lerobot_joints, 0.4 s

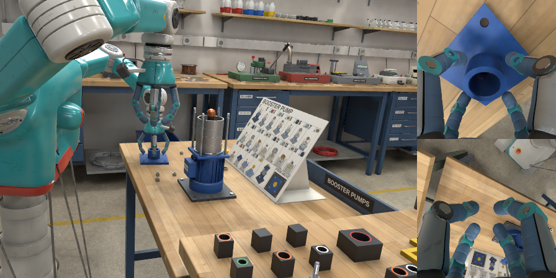R joints 118 74 -82 119 123 -91 -15, 360 -220 310, -1 0 -100, 11 99 0, 28, tips 0 -21 123, 21 0 123, 0 21 123, -20 0 123. L joints 69 89 -85 123 -95 65 -37, 365 386 39, 0 0 -100, 6 -100 0, 61, tips 0 37 123, 38 0 123, 0 -38 123, -38 0 123. Torso joints 349. Base. Camera 349 -1027 498, 16 95 -27, 99 -14 7
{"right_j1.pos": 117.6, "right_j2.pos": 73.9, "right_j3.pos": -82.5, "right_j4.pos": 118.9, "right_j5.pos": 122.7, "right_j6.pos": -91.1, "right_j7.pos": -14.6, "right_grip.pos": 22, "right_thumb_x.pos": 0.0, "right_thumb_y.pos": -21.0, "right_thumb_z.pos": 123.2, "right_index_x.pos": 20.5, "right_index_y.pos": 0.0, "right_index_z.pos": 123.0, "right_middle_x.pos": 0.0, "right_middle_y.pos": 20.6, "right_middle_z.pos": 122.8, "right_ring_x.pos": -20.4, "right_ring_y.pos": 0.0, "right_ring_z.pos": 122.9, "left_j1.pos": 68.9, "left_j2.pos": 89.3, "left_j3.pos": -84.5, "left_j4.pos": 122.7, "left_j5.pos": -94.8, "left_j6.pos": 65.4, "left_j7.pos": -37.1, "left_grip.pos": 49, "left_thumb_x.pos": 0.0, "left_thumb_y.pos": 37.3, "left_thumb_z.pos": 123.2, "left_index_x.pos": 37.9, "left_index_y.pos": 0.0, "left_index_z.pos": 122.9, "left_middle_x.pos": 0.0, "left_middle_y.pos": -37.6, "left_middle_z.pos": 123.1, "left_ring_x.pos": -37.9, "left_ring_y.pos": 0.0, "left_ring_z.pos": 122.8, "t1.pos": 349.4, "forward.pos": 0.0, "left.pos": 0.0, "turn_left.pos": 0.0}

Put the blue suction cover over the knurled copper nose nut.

{"right_j1.pos": 117.4, "right_j2.pos": 73.8, "right_j3.pos": -82.7, "right_j4.pos": 119.1, "right_j5.pos": 122.4, "right_j6.pos": -90.8, "right_j7.pos": -14.6, "right_grip.pos": 23, "right_thumb_x.pos": 0.0, "right_thumb_y.pos": -21.2, "right_thumb_z.pos": 123.0, "right_index_x.pos": 21.2, "right_index_y.pos": 0.0, "right_index_z.pos": 122.8, "right_middle_x.pos": 0.0, "right_middle_y.pos": 20.9, "right_middle_z.pos": 122.9, "right_ring_x.pos": -21.1, "right_ring_y.pos": 0.0, "right_ring_z.pos": 122.7, "left_j1.pos": 68.4, "left_j2.pos": 88.2, "left_j3.pos": -86.3, "left_j4.pos": 121.8, "left_j5.pos": -96.5, "left_j6.pos": 63.5, "left_j7.pos": -36.7, "left_grip.pos": 22, "left_thumb_x.pos": 0.0, "left_thumb_y.pos": 21.6, "left_thumb_z.pos": 123.2, "left_index_x.pos": 25.7, "left_index_y.pos": 0.0, "left_index_z.pos": 122.9, "left_middle_x.pos": 0.0, "left_middle_y.pos": -21.9, "left_middle_z.pos": 123.2, "left_ring_x.pos": -22.7, "left_ring_y.pos": 0.0, "left_ring_z.pos": 122.9, "t1.pos": 351.9, "forward.pos": -0.2, "left.pos": 0.0, "turn_left.pos": 0.0}
